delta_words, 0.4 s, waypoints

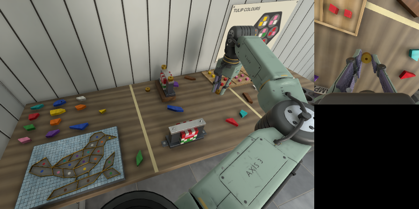R 298 436 536, 0 100 0, 60 0 -80, 24. Base. Camera 486, 0 71 71, 100 0 0

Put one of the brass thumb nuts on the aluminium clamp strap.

R left 57 up 57 near 86 ccw 23 close 9 B500500500
